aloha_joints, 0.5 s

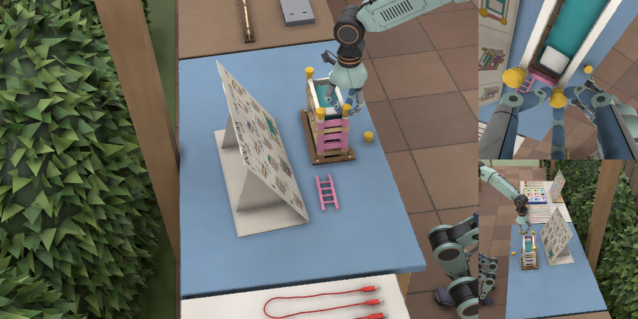R joints 23 17 98 5 55 155, 436 -186 183, 0 0 -100, -100 1 0, 21, tips 0 -19 147, 16 9 146, -16 10 146. Torso joints 196. Base. Camera 720 926 1164, 1 -70 -71, -99 8 -10
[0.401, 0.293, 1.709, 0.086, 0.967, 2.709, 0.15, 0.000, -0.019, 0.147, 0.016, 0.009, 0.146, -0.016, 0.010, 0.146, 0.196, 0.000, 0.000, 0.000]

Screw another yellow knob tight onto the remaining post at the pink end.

[0.401, 0.294, 1.710, 0.085, 0.965, 2.949, 0.04, 0.000, -0.007, 0.141, 0.002, 0.002, 0.139, -0.003, 0.000, 0.139, 0.196, 0.000, 0.000, 0.000]
